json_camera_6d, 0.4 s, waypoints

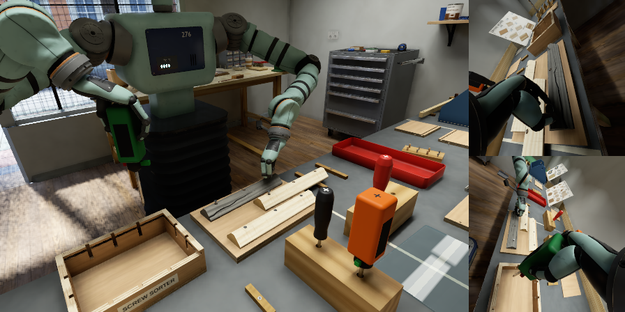R -199 -40 504, 4 86 51, 100 -6 3, 36, tips 21 16 104, 16 65 105, 3 64 105. L 100 63 801, 4 90 43, 41 -40 82, 0, tips 15 -30 90, 16 -45 92, 6 -37 56. Base. Camera 1251, -5 -90 -43
{"right": {"position": [-0.199, -0.040, 0.504], "rotation": [-0.050, -0.507, 0.861, 0.998, -0.056, 0.025], "gripper": 0.036, "thumb": [0.021, 0.016, 0.104], "index": [0.016, 0.065, 0.105], "middle": [0.003, 0.064, 0.105]}, "left": {"position": [0.100, 0.063, 0.801], "rotation": [-0.909, -0.140, 0.392, 0.414, -0.404, 0.816], "gripper": 0.000, "thumb": [0.015, -0.030, 0.090], "index": [0.016, -0.045, 0.092], "middle": [0.006, -0.037, 0.056]}, "base": [0.000, 0.000, 0.000]}

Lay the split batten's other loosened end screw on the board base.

{"right": {"position": [-0.199, -0.041, 0.504], "rotation": [-0.050, -0.498, 0.866, 0.998, -0.060, 0.023], "gripper": 0.021, "thumb": [0.020, 0.040, 0.097], "index": [0.017, 0.047, 0.101], "middle": [0.004, 0.058, 0.103]}, "left": {"position": [0.099, 0.060, 0.798], "rotation": [-0.909, -0.140, 0.392, 0.414, -0.403, 0.816], "gripper": 0.000, "thumb": [0.015, -0.031, 0.089], "index": [0.016, -0.044, 0.090], "middle": [0.006, -0.037, 0.057]}, "base": [0.000, 0.000, 0.000]}
